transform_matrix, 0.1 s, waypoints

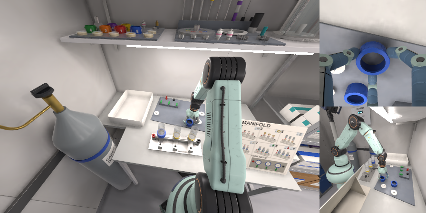R 393 -302 37, 0 0 -100, 88 48 0, 53, tips 0 -34 146, 30 17 146, -30 17 146. Base. Camera 41 170 724, 63 -35 -69, -48 -87 0
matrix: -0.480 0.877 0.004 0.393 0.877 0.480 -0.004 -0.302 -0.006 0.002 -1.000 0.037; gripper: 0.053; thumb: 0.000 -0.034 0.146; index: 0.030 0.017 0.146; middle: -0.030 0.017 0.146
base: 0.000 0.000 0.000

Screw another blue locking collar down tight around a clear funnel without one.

matrix: -0.487 0.873 0.004 0.388 0.873 0.487 -0.004 -0.300 -0.006 0.002 -1.000 0.052; gripper: 0.037; thumb: 0.000 0.000 0.129; index: -0.010 -0.006 0.120; middle: 0.010 -0.005 0.120
base: 0.000 0.000 0.001
